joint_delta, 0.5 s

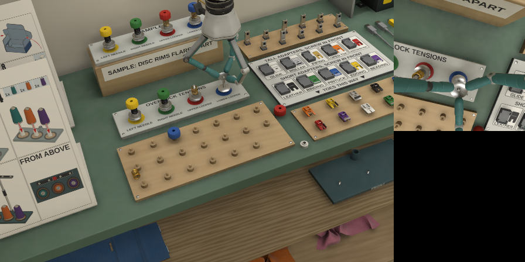R joints 43 119 -87 84 -59 54 -38, 170 -742 23, 0 0 -100, -99 12 0, 22, tips 0 -16 166, 16 9 167, -16 9 167. Torso joints 350. Base. Camera 368 112 732, -10 -71 -70, -97 22 -9

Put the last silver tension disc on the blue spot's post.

R500495496498500495500485t500503499i498499499m504499499 B500500500
